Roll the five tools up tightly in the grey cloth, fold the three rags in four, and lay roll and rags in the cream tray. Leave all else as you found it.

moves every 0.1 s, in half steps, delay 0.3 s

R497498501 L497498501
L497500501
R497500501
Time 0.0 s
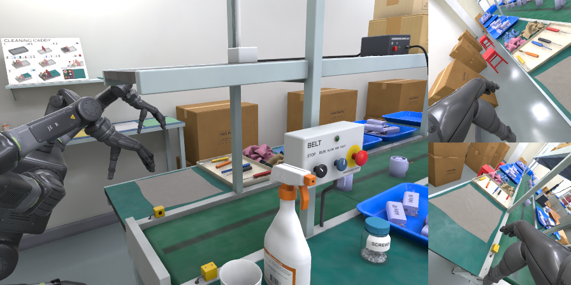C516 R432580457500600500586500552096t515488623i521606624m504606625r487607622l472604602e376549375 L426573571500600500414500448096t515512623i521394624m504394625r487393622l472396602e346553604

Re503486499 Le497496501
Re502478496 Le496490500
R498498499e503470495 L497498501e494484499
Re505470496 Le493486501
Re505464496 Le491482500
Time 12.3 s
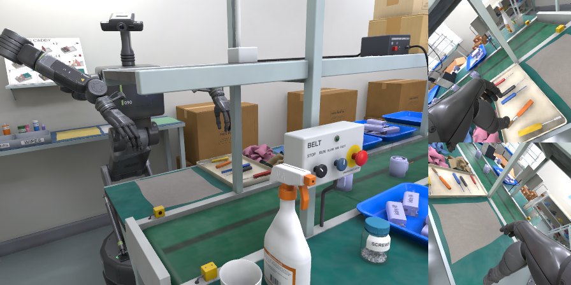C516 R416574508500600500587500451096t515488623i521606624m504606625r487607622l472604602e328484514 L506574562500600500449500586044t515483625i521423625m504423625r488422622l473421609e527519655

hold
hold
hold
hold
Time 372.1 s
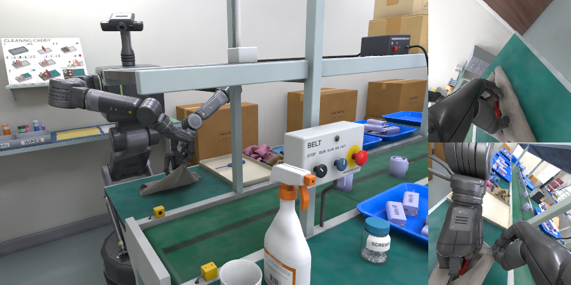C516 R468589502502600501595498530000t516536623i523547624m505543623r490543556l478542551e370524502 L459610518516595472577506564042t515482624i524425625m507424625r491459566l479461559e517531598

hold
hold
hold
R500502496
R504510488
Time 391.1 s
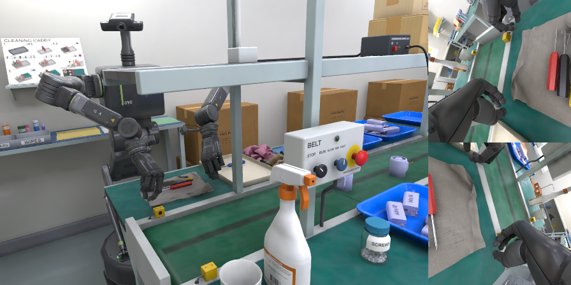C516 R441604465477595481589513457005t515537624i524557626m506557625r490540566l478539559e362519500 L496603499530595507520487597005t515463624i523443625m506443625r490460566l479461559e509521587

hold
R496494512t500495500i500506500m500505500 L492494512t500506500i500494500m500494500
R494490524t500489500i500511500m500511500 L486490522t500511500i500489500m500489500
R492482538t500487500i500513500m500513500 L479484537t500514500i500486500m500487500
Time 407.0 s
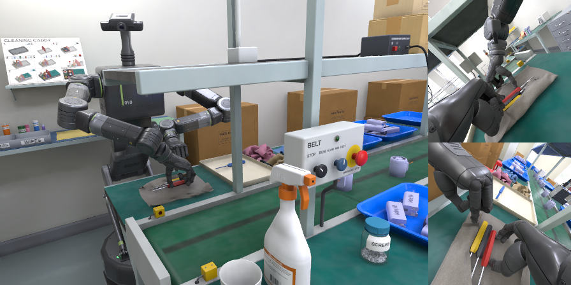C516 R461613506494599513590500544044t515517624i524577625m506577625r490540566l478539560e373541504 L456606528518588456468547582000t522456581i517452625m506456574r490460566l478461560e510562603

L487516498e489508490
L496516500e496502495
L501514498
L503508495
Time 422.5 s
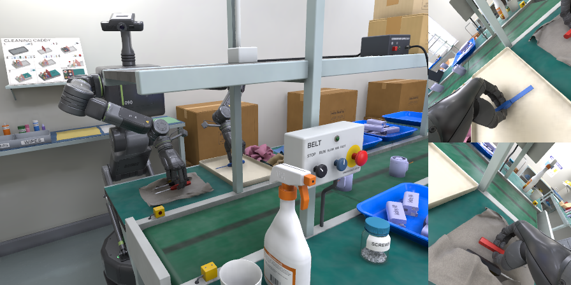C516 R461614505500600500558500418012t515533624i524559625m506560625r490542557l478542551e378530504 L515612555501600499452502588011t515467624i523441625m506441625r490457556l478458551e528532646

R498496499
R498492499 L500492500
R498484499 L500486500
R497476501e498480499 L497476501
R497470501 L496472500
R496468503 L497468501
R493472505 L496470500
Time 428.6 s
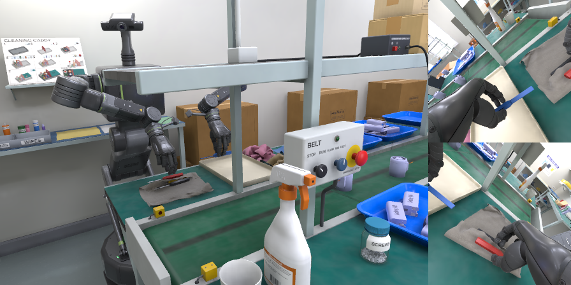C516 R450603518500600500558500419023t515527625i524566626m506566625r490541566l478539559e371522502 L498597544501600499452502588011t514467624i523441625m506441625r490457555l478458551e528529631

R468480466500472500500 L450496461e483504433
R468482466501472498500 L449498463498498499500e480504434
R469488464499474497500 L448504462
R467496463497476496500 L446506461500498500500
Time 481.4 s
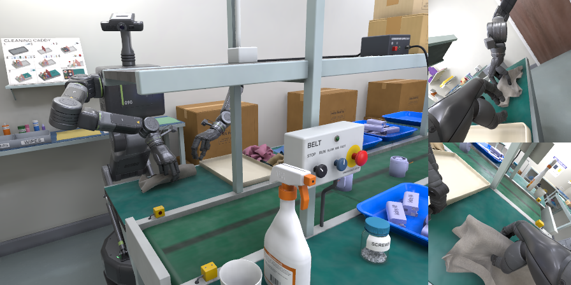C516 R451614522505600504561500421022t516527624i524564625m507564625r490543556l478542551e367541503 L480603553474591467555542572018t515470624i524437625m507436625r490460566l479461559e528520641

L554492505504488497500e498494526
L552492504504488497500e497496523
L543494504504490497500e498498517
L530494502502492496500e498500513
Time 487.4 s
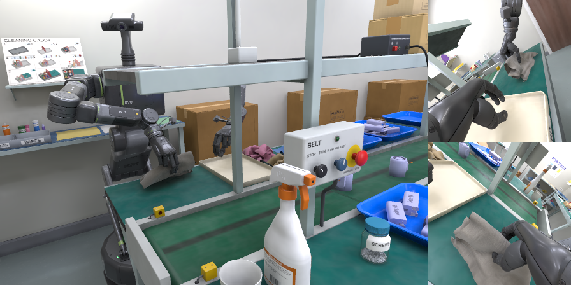C516 R452605522506600504561500421014t516533623i524562625m506562625r490543556l478542551e367536502 L501601555482593467545538581018t515470624i524437625m507436625r490460566l479461559e527519650

hold
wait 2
R500494500 L504494506
R502488501500498500500 L508490511
R506482501500496500500 L517486515e497496519
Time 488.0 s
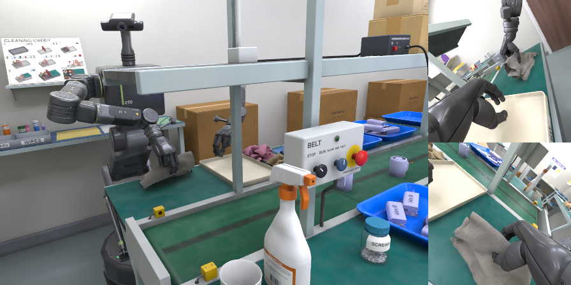C516 R452605522506600504561500421014t516533623i524562625m506562625r490543556l478542551e367536502 L501601555482593467545538581018t515470624i524437625m507436625r490460566l479461559e527519650

R508480502499496502500 L523484521e494504533
R508478502499496502500m500493497 L526484524e494506538
R510478503498494499500 L528482525e493506537
R512478504498494499500 L526484524e493506532
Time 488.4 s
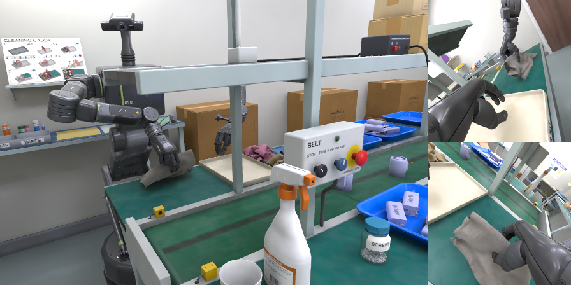C516 R453603522505600504562500422014t516533623i524562625m506562625r490543556l478542551e367534502 L504599558482593467545538581018t515470624i524437625m507436625r490460566l479461559e527518654

R513480505 L526484524e493508532
R516482504500494500500 L525484522502500501500e491510531
R518486505500490500500 L525486522503500499500e489516530
R518486505498484499500 L524486519504498497500
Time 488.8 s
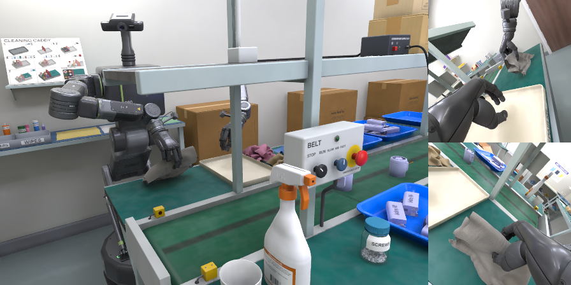C516 R456599522505600503565500424014t516533623i524562625m506562625r490543556l478542551e369532502 L510597563482593466545538581018t515470624i524437625m507436625r490460566l479461559e525519661

R520486506496480498500 L521488520504496497500
R521488508498478499500i499493498 L520488519505496498500
R524490510498478499500 L518490518505496498500
R525492508499478497500 L520490517504496497500
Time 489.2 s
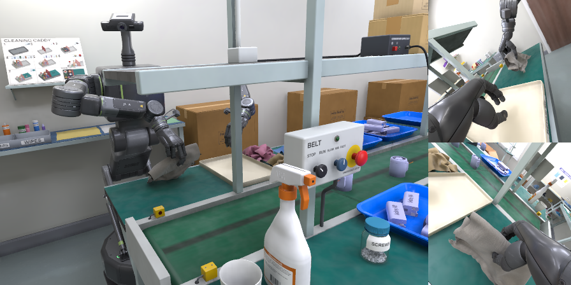C516 R460597523504600503572499431014t516533623i524561625m506562625r490543556l478542551e371530502 L515594567483593468544536582018t515470624i524437625m507436625r490460566l479461559e523522667

R527492509497478496500 L520490517504496497500
R527490509497478496500e516488504 L520490517506496496500
R527490509498478499500 L520488517
R527492509498478499500 L522490518504496497500
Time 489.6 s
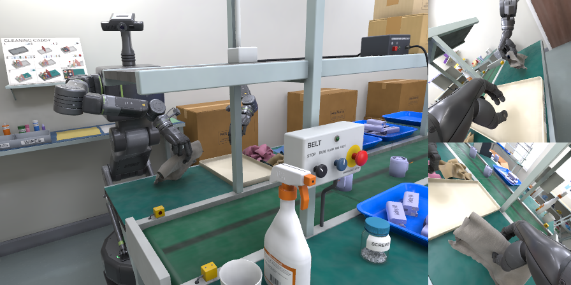C516 R465595525505600503582497443014t516533623i524561625m506562625r490543556l478542551e373529503 L520593571485594471542533585018t515470624i524437625m507436625r490460566l479461559e522523671

R525492508499478497500 L520490517504496497500
R526492511499478497500 L519490516506496496500
R526492511497478496500 L517490515
R528494512497478496500 L517490515505496498500
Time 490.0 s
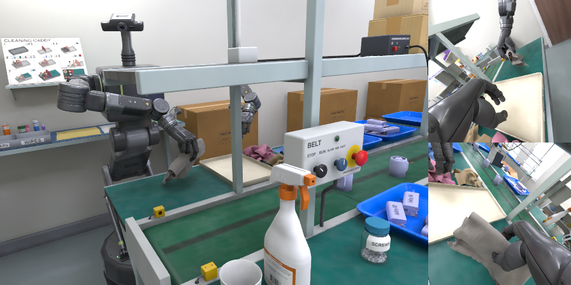C516 R471594527505600502590496456014t516533623i524561625m506562625r490543556l478542551e376527504 L524592574488596473540529587018t515470624i524437625m507436625r490460566l479461559e520525675

R528496512499478497500 L519490516504496497500
R529494513499478497500 L520490514504496497500
R529494513500478496500 L518492514504496497500
R531496514500478496500e524494510 L516492513
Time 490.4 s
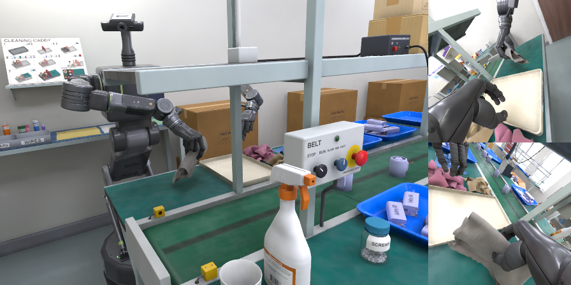C516 R477594529507600502595494471014t516533623i524561625m506562625r490543556l478542551e380527505 L528590577490597476539526589018t515470624i524437625m507436625r490460566l479461559e519527677

R531498514500478496500e528494512 L516494513503496499500
R531496514500480496500 L517494511505496498500e500494500
R530496515500480496500 L517494511e500494500
R530496515500478496500 L515492510504498497500e501496503
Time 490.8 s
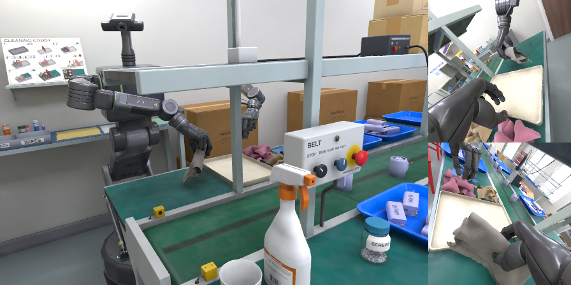C516 R484593532509600503599492486014t516533623i524561625m506562625r490543556l478542551e384526507 L533589580491597478537524590018t515470624i524437625m507436625r490460566l479461559e518528679

R530498515500478496500 L514494512503496499500e500502504
R531496514498478495500 L516494513503496499500e500502504
R531496514498478495500 L516494513504496497500e501500503
R530498515500478496500 L515494510504496497500
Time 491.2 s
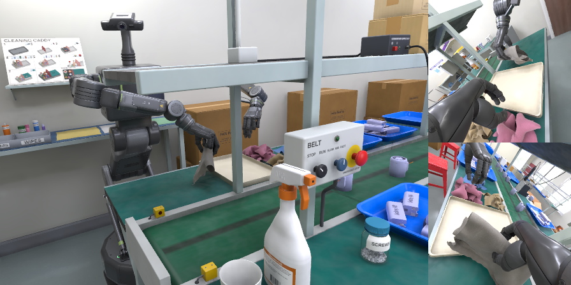C516 R491593535511599505599489500014t516533623i524561625m506562625r490543556l478542551e389526509 L536588582493598481535521591018t515470624i524437625m507436625r490460566l479461559e518527679

R530498515500478496500 L515494510504496497500
R530498515500480496500 L515494510
R532498516501482494500 L514494512503498499500
R531498518503482495500e528546521 L512496511503500499500
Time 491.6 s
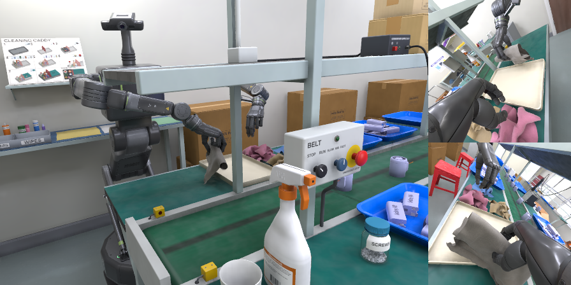C516 R498593538513599506598487516014t516533623i524561625m506562625r490543556l478542551e394529512 L540588584494598483532518593018t515470624i524437625m507436625r490460566l479461559e517527680

R531500518503482495500e528552525 L512496511e502498496
R532500516503484495500e530546529 L515496510
R534498517503484495500 L513496509503500499500
R531500518503484495500 L513498509
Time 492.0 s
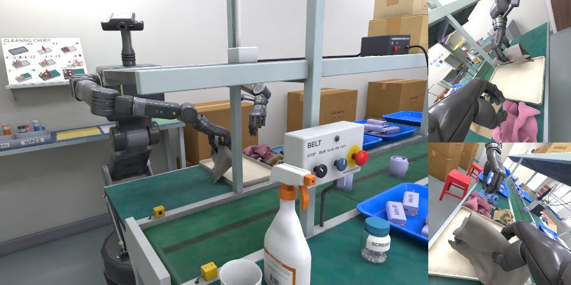C516 R504594541515598509595483528014t516533623i524561625m506562625r490543556l478542551e399537517 L543588587495599484532517593018t515470624i524437625m507436625r490460566l479461559e517527680

R531498518501484494500 L513496509
R532498516501484494500 L512496508501500498500
R529498517503484495500e543508547 L512496508
R524498514503486495500e539506542 L509498509503500499500
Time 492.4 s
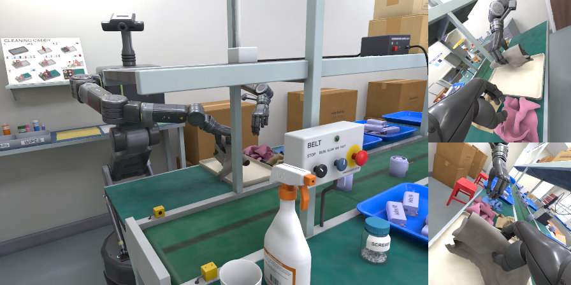C516 R512594545517598513590479538014t516533623i524561625m506562625r490543556l478542551e405543523 L547588588495599485532515593018t515470624i524437625m507436625r490460566l479461559e518527679

R517498511500490496500e530502533 L505498507
R508500506 L503498504
hold
R497496501
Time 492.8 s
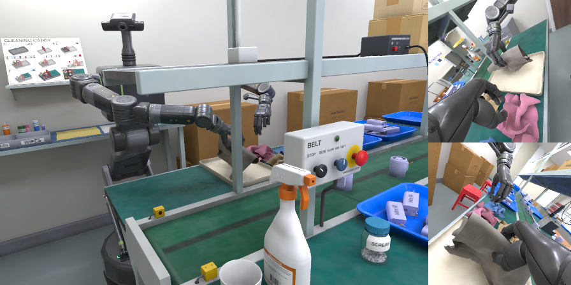C516 R517595548518597516586476546014t516533623i524561625m506562625r490543556l478542551e412545531 L549588590495599487532514594018t515470624i524437625m507436625r490460566l479461559e518527679

hold
hold
hold
hold
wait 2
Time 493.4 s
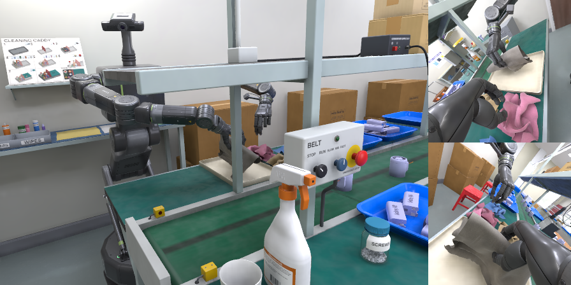C516 R518595548519597516585476546013t516533623i524561625m506562625r490543556l478542551e412545532 L550588590495599487532514594018t515470624i524437625m507436625r490460566l479461559e518526679

R500492504504500497500
R505490507505500496500
R514488512505500491500
R518486514505500489500
R520486514506500488500
R520488514506502488500
R521492515506502488500
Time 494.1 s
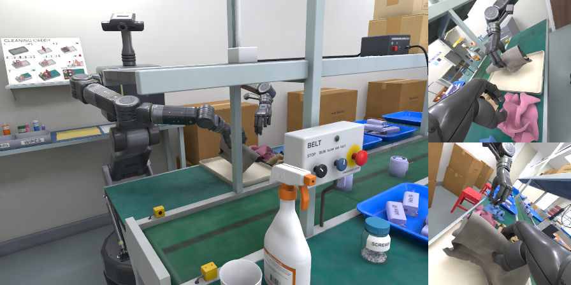C516 R520593550523596519584471545013t516533623i524561625m506562625r490543556l478542551e414546534 L550588590495599487532514594018t515470624i524437625m507436625r490460566l479461559e518526679

R520494514506502488500
R517500515506500488500e519504525
R514502516505500489500e518488518
R511502510503500490500e516478513
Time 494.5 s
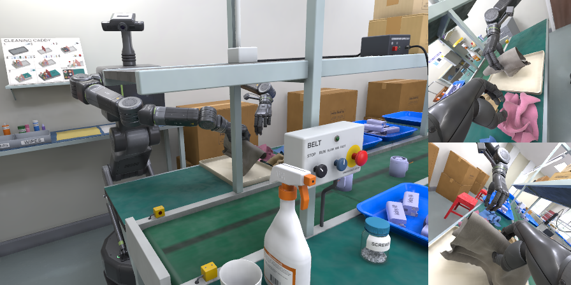C516 R525592553530592523582462543013t516533623i524561625m506561625r490543556l478542551e416549538 L550588590495599487532514594018t515470624i524437625m507436625r490460566l479461559e518526679

Re510484507
hold
hold
hold
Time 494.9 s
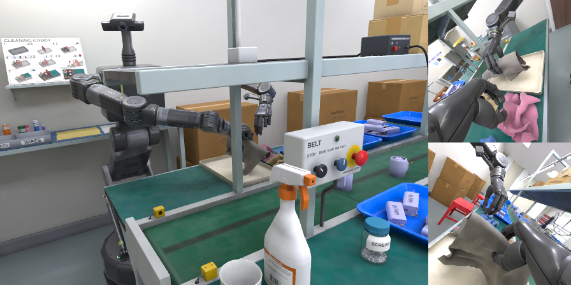C516 R529593556537589526579456542013t516533623i524561625m506561625r490543556l478542551e418546540 L550588590495599487532514594018t515470624i524437625m507436625r490460566l479461559e518526679

R497496501
hold
hold
hold
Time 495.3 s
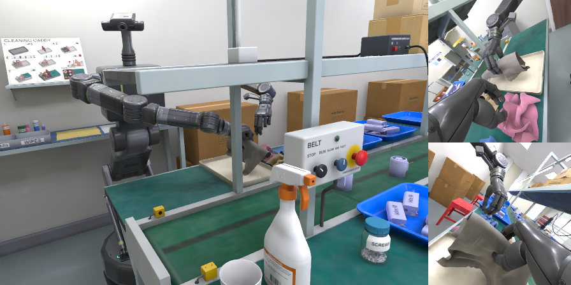C516 R529592555537589526579455542013t516533623i524561625m506561625r490543556l478542551e418546540 L550588590495599487532514594018t515470624i524437625m507436625r490460566l479461559e518526678

hold
R491498500
R487500495
R480502490503502499500
